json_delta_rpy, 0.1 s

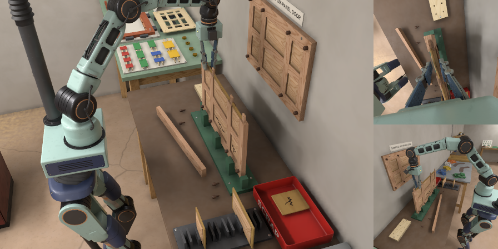R 564 251 1112, -2 -3 -100, 100 7 -2, 24. Base. Camera 199 -1180 1953, 14 77 -62, 98 -21 -5

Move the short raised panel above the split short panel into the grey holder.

{"arm": {"position": {"x": 0.0, "y": -2.2, "z": 10.1}}}
